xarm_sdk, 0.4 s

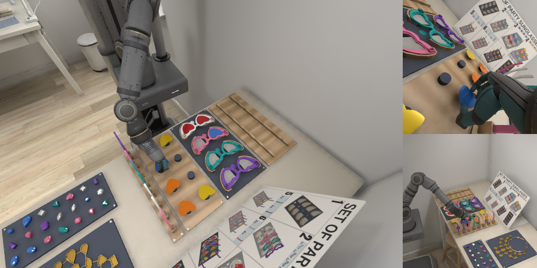R 509 -107 853, 0 0 -100, 100 9 0, 21, tips 14 15 91, 14 61 92, 5 37 58. Base. Camera 830 -128 1434, -50 29 -82, 52 85 -2
arm.set_servo_cartesian([509.2, -107.0, 852.5, -179.8, -0.2, 95.2])
arm.set_gripper_position(222)
arm.move_thumb(13.9, 15.3, 91.0)
arm.move_index(13.9, 61.2, 91.9)
arm.move_middle(5.2, 36.9, 57.8)
base.move(0.0, 0.0, 0.0)

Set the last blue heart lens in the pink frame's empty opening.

arm.set_servo_cartesian([503.8, -15.2, 862.4, -179.8, -0.2, 95.2])
arm.set_gripper_position(67)
arm.move_thumb(14.1, 19.8, 89.7)
arm.move_index(14.7, 55.6, 90.4)
arm.move_middle(5.2, 36.9, 55.2)
base.move(-0.1, 0.2, 0.0)
